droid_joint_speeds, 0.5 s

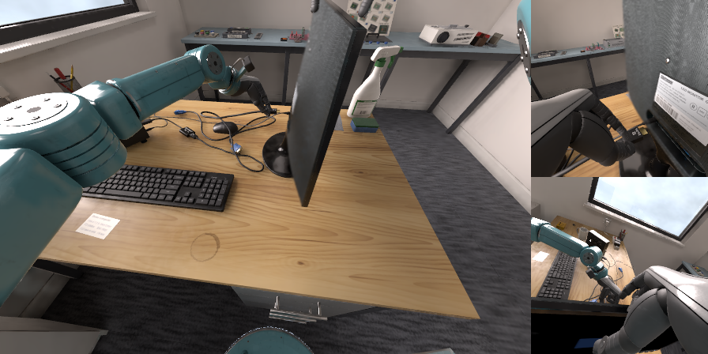R joints 130 18 -56 31 97 -103 -17, 633 -179 405, -19 18 -97, 68 74 0, 49, tips 15 3 125, 15 91 125, 6 44 74. L joints 109 1 -91 38 109 -43 28, 743 -69 161, -12 -57 -81, -97 23 -2, 7, tips 16 -31 124, 15 -61 126, 7 -45 62. Torso joints 144. Base. Camera 223 -8 441, 65 -7 -76, -10 -99 0

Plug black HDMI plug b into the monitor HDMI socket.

[-0.12, 0.09, 0.02, 0.24, 0.01, 0.04, 0.09, 0.49, 0.000, 0.000, 0.000, 0.000, 0.000, 0.000, 0.000, 0.000, 0.000, 0.02, -0.12, -0.08, -0.01, -0.12, 0.04, 0.15, 1.00, 0.000, 0.000, 0.000, 0.000, 0.000, 0.000, 0.000, 0.000, 0.000, 0.000, 0.000, 0.000, 0.000]
